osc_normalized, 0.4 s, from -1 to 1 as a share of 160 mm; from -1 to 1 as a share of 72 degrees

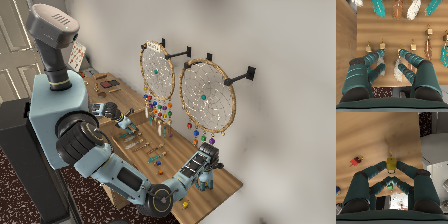R 509 -225 67, -1 6 -100, -12 -99 -6, 14, tips 19 -16 130, 19 14 130, -19 5 127, -19 -6 128. L 348 286 98, 53 10 -84, 15 -99 -2, 29, tips 19 23 131, 19 -23 131, -19 -22 131, -19 22 131. Base. Camera 100 -715 874, 37 76 -54, 90 -44 -1

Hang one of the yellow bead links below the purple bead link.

[0.036, 0.117, 0.351, 0.020, -0.394, 0.091, 1.00, 0.000, -0.013, 0.007, 0.000, 0.013, 0.013, 0.000, 0.013, 0.008, 0.000, -0.007, 0.007, 0.000, 0.000, 0.000, 0.000, 0.000, 0.000, 0.48, 0.000, 0.000, 0.000, 0.000, 0.000, 0.000, 0.000, 0.000, 0.000, 0.000, 0.000, 0.000, 0.000, 0.000, 0.000]
